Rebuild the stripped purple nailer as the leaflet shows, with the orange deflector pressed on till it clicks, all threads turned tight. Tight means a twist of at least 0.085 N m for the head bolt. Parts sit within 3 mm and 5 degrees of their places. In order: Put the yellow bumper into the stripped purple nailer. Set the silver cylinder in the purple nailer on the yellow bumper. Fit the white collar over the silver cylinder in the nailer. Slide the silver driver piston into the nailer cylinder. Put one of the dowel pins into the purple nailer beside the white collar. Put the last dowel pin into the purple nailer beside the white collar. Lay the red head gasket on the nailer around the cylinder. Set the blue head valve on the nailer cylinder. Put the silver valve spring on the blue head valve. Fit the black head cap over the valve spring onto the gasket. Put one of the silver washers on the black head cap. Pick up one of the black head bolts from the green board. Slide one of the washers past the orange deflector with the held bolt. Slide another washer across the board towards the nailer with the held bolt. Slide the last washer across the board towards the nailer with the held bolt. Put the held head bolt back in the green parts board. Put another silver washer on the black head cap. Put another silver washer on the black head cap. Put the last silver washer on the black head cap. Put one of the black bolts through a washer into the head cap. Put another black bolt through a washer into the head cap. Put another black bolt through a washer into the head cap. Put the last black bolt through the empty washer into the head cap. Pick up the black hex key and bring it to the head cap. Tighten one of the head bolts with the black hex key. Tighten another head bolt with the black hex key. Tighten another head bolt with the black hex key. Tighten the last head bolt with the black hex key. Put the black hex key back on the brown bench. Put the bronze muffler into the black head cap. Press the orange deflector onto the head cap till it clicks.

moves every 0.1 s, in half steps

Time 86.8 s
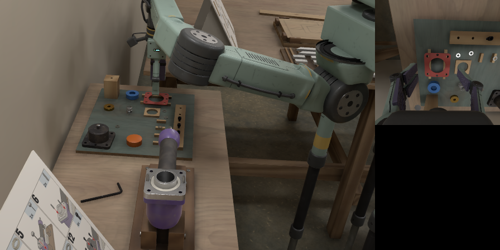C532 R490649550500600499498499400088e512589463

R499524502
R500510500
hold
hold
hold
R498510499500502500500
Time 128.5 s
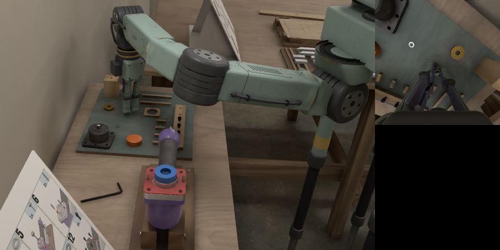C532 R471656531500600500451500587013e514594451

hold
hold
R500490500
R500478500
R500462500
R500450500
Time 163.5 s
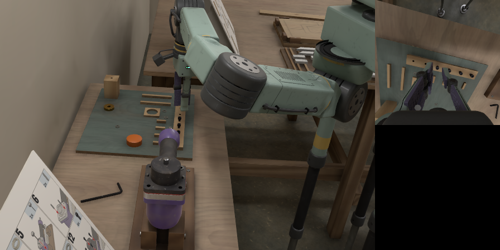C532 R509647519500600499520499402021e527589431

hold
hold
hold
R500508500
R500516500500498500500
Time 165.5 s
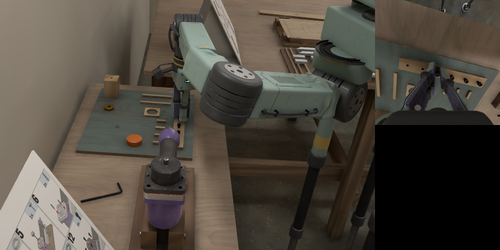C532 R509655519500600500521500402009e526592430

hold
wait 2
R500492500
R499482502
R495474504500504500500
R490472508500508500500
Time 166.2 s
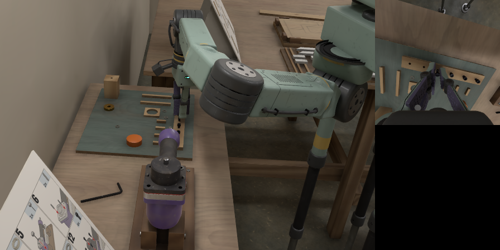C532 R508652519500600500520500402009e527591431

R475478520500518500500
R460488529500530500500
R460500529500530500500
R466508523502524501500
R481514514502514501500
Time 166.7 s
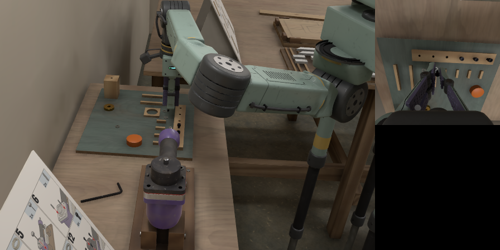C532 R500650525500600500498500400009e521592438

R494518506
R500514500
hold
hold
R500500500
hold
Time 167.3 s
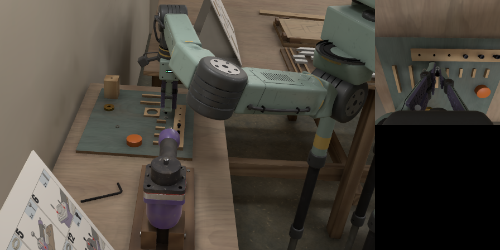C532 R499652526500600500496500400009e521593438

R500506500
R503510499500502500500
R503512499
R500510500
R500508500
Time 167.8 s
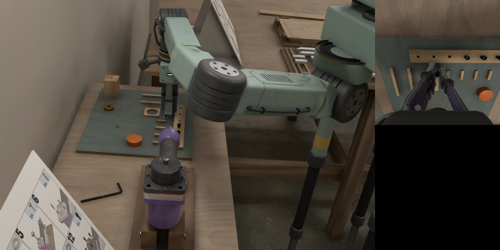C532 R499655526500600500495500400009e521594438

R500506500
hold
hold
hold
R495500497
R491500492
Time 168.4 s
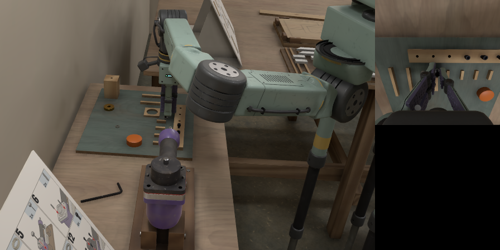C532 R499655525500600500495500400009e521595438

R487500487
R484500485
R479500489
R473500494e496510502
R474500495
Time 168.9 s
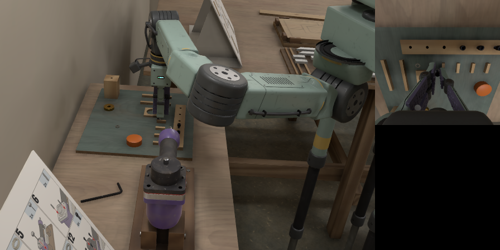C532 R493655523500600501495501400009e521596436

R479500491
R486500481499500502500
R491500473
R496500466
R497500460
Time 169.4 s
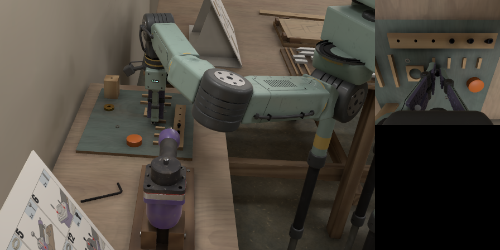C532 R490655516500600500495500400009e523597433

R498500456
R498500451
R498500451
R497500453
R497500453
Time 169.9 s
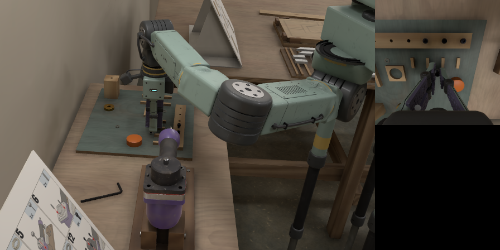C532 R490655503500600500495500400009e531597423

R498500451
R498500451
R497500453
R497500453
R498500456
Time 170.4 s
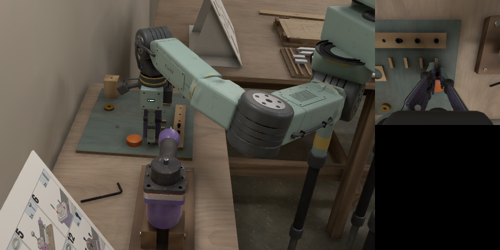C532 R489655490500600500496500400009e539598416

R497500460
R494500465
R488500471
R482500476e503510495
R478500483
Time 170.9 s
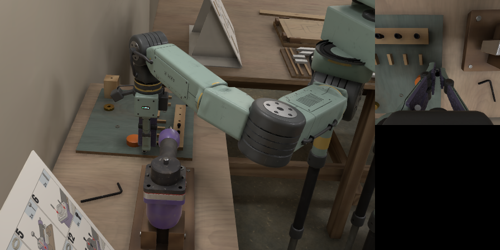C532 R486655482500600500496500400009e543600412

R479500489
R484500492
R489500495
R495494497
R498488499
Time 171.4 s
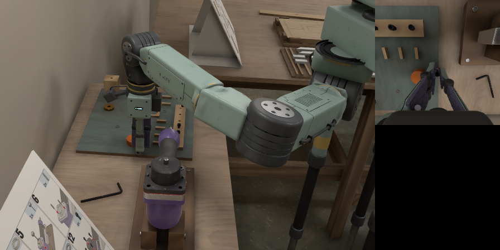C532 R483654481500600500495500400009e542600412

R500484500
R500486500
hold
hold
hold
R503488507
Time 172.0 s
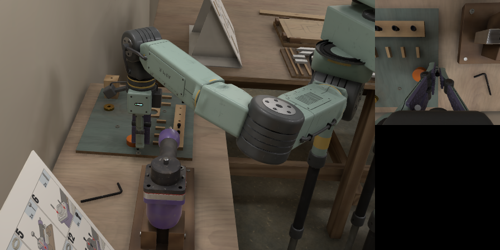C532 R483652481500600500495500400009e542599412

R505478518
R510474540
R516476560
R522480581
R526486593
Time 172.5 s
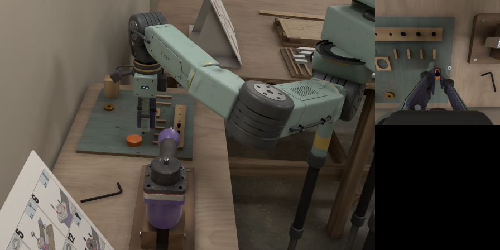C532 R486646493499600500496500400009e537594418

R529492602
R529496599
R528498601
R528500601
R526506596e457498567
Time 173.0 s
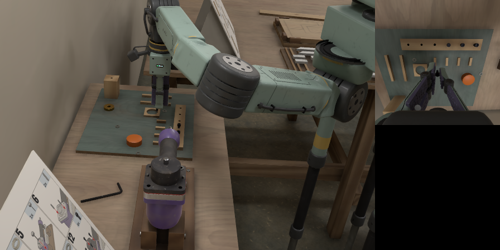C532 R494645520500600499495499400009e524589435

R523512582
R518520561
R510524540
R504526519
R501524506
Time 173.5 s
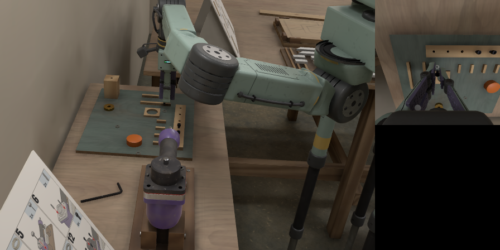C532 R498650535500600500495500400009e517591447

R501514498
hold
hold
hold
R499506502
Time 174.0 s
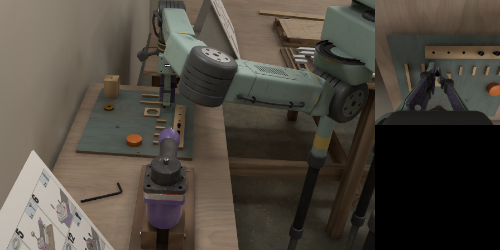C532 R498652535500600500495500400009e517592446

R501512503500498500500
R502512501
R500508500
R500506500
R500506500
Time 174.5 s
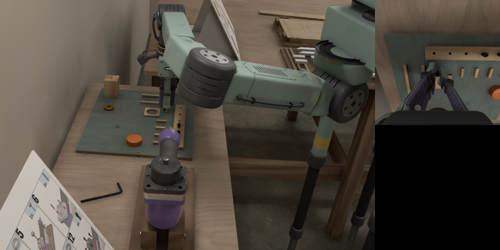C532 R498655535500600500496500400009e516592446

hold
R500502500
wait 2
R499500494
R499500487
R499500480
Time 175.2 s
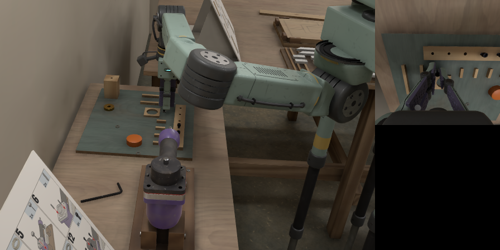C532 R498655534500600500496500400009e517593445

R497500475
R496500469
R495500463
R493500467
R487500472
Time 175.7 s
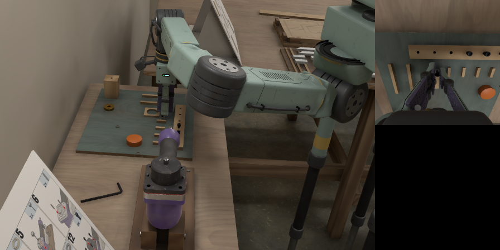C532 R497655526500600500496500400009e521593438

R481500481
R475500487
R470500490
R469500489
R469500482
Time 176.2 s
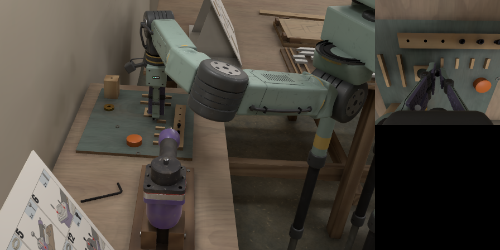C532 R491655522500600500496500400009e521594437

R470500473
R468500468
R468500465
R466500464
R465500466
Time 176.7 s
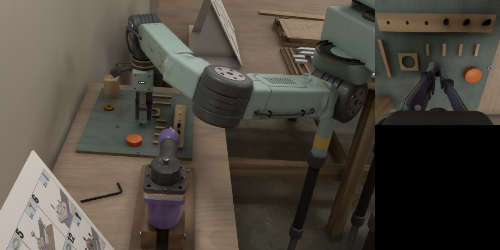C532 R482655513500600500496500400009e524595433

R465500466
R468500465
R466500464e505512489
R466500464
R466500464
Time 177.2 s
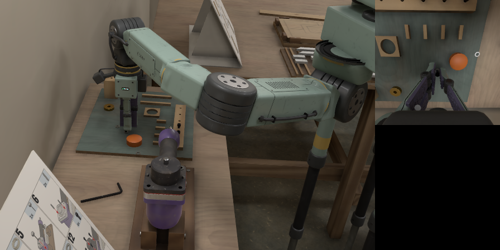C532 R472655504500600500496500400009e525597430

R469500463
R476500460
R480500456
R488500452
R494500453
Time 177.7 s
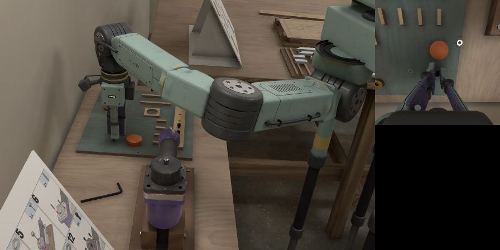C532 R466655494500600500496500400009e528598426

R501500453
R508500462
R511500469
R511500476
R508500484
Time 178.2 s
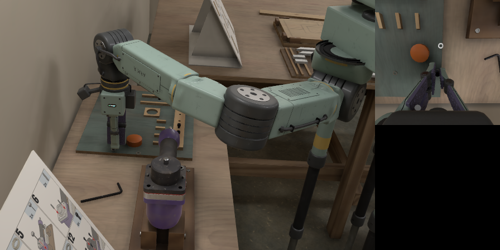C532 R468655483499600500496500400009e534598420

R505498489
R502492494
R501486498
R500486500
R500488500
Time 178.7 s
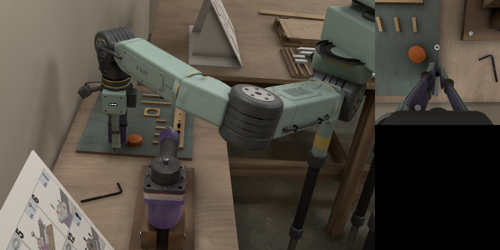C532 R469653481500600500496500400009e535597419

hold
hold
hold
R499490509
R498480518
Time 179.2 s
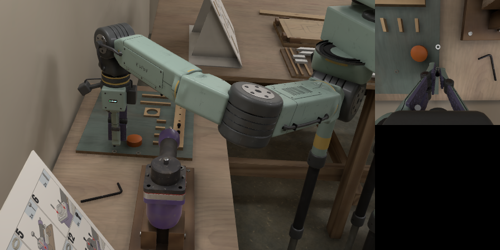C532 R469651482500600500496500400009e535596420

R498478537
R498482556
R496486576
R494490587
R492498586
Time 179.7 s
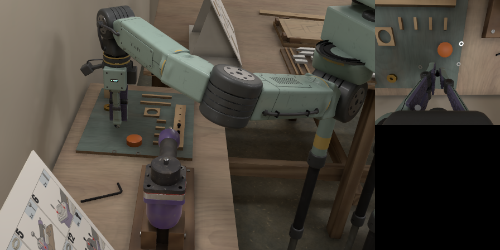C532 R467647500500600500496500400009e527593430

R495504575
R497512553
R498518537
R498522518
R500522507
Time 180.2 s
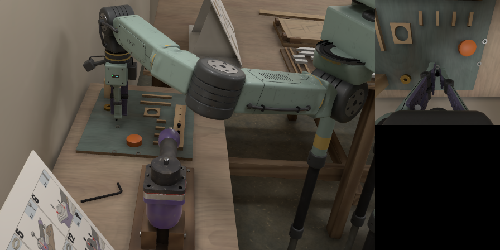C532 R466651511500600500496500400009e520594438

R501514498
hold
hold
hold
R502506501
R502510501
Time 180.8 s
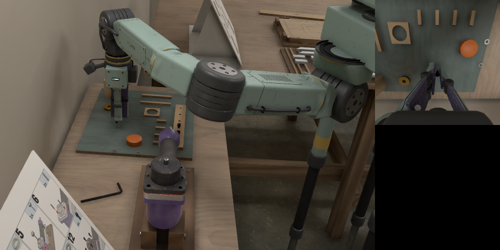C532 R467653511500600500496500400009e520595438

R502512501
R500508500
R500506500
R500506500
hold
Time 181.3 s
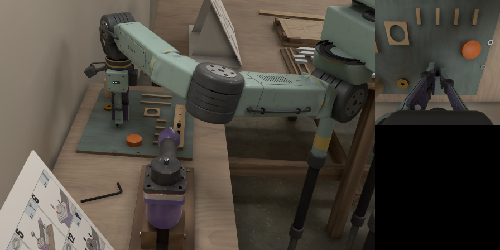C532 R467655511500600500496500400009e520596438

hold
hold
R498500496
R497500491
R495500482
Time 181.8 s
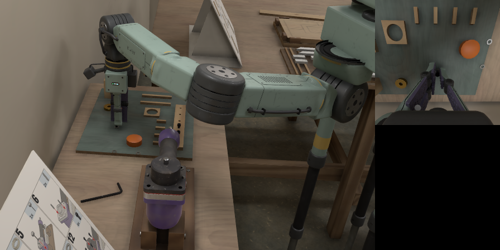C532 R466655510500600500496500400009e520596437

R494500477
R491500470501502498500
R488500464
R485500460500500500500
R485500457e509510482
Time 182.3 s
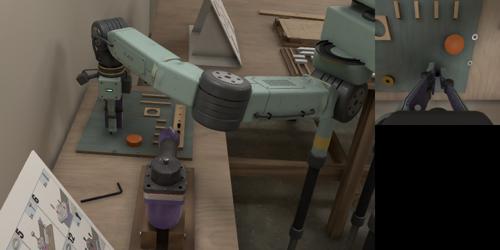C532 R464655501500600500496500400009e523597433

R484500454
R484500454
R486500455
R485500457
R485500460
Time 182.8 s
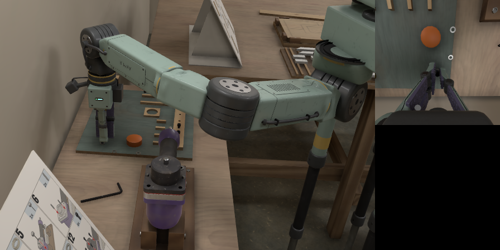C532 R459655489500600500496500400009e526599428

R488500464
R491500470
R492500476
R495500482
R497500491
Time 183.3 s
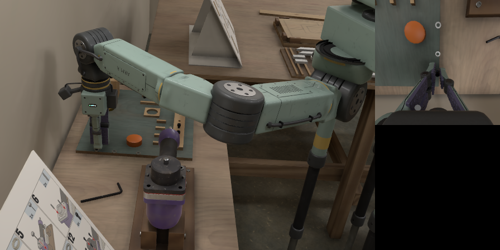C532 R458655482500600500496500400009e528599426

R498494496
R498488499
R500484500
R500488500
R500494500
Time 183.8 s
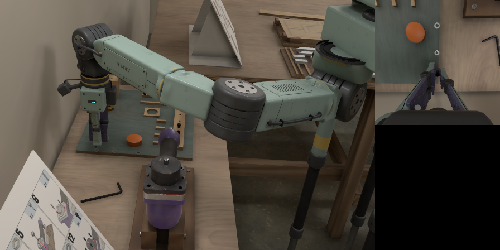C532 R457652482500600500496500400009e528598426

R500498500
hold
hold
R508486505
R518474512
R538470527
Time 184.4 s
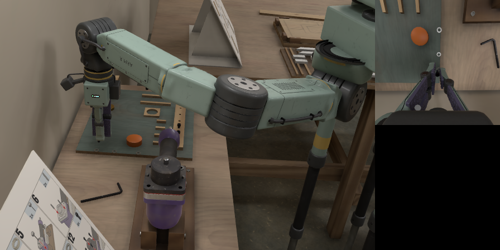C532 R460649484500600500496500400009e529596426

R557474541
R577478554
R589482562
R592490564
R591494566
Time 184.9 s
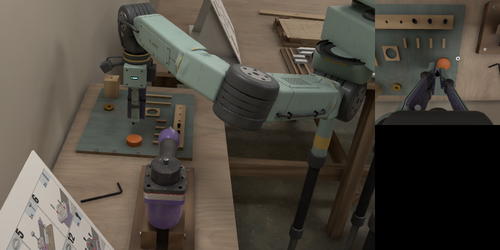C532 R481644499499600500496500400009e532590424

R594496568
R594498568
R589502565e488492518
R581508559
R562516545
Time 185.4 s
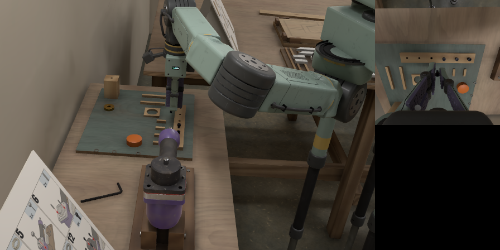C532 R504645516499600500496500400009e530586428

R543522533
R522528517
R507526507
R502516501
hold
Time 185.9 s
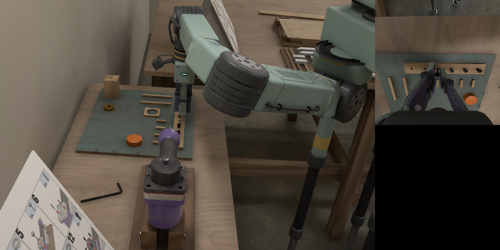C532 R509650519500600500496500400009e528587430

hold
hold
R498508499
R498514499497500501500
R498518499
R498516499
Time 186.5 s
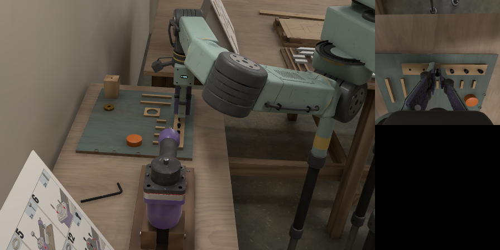C532 R508653519500600499496499400009e528588431

R501514498
R500514500
R500508500
hold
hold
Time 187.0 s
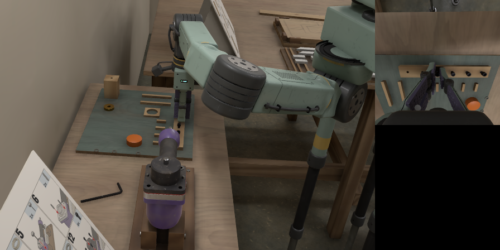C532 R509655518500600499496499400009e527589431

R500500500500500500510
R500500500500500500508
hold
hold
R500498500
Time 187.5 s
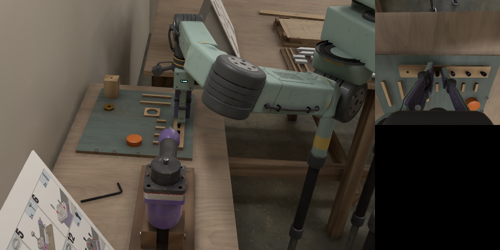C532 R509655518500600499496499400017e527589431

R500490500
R500480500
R498464499
R498450496
R491432487503500499500
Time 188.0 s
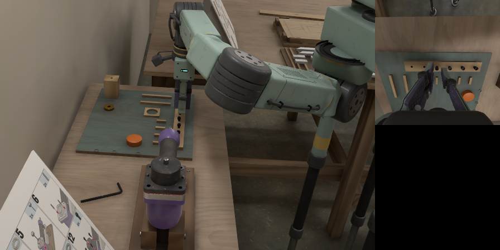C532 R508648518500600499496499400017e529586431

R482422476506500499500
R472424458510500499500e532502461
R461438442516500498500
R448456426518500497500
R440474416520500499500
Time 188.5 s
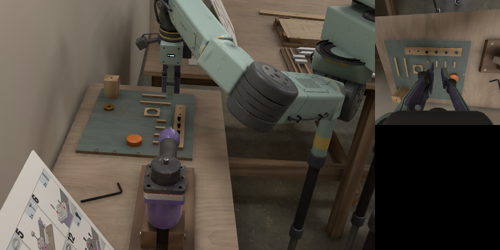C532 R498630503501599512496512401017e538587420

R437492409522500500500
R437508409522500500500
R443528415520500499500
R449546427517500499500
R459568442514500500500
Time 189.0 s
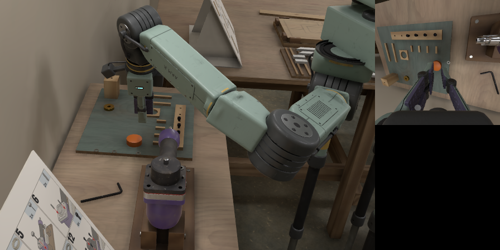C532 R483636481502595531496531405017e548603408

R469580459509500501500
R481582474504500500500
R492566490
R499550502
R501530506
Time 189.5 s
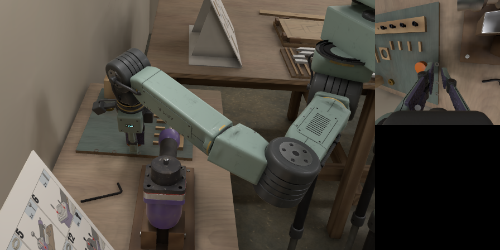C532 R480654477502594534496534406017e551616405

R501514506e500514500
R500504500
R500500500
hold
hold
R500508504
